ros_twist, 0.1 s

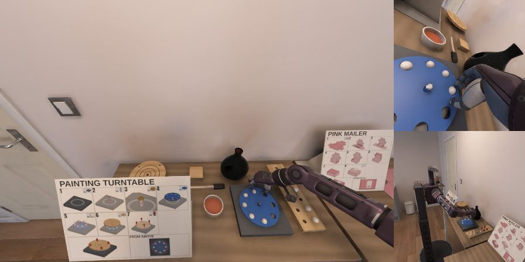R 443 -284 60, 0 0 -100, 57 82 0, 27, tips 12 19 104, 20 59 106, 5 59 105, -9 35 48, -18 35 43. Base. Camera 137 -6 643, 78 -2 -62, -3 -100 0

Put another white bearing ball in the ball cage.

twist: {linear: {x: -0.090, y: -0.238, z: 0.024}, angular: {x: 0.00, y: 0.00, z: -0.29}}
gripper: {position: 0.033}
thumb: {thumb_x: 0.000, thumb_y: 0.014, thumb_z: 0.000}
index: {index_x: 0.000, index_y: 0.000, index_z: 0.000}
middle: {middle_x: 0.000, middle_y: 0.000, middle_z: 0.000}
ring: {ring_x: 0.000, ring_y: 0.000, ring_z: 0.000}
little: {little_x: 0.004, little_y: -0.010, little_z: 0.011}
cmd_vel: {linear: {x: 0.000, y: 0.000}, angular: {z: 0.00}}
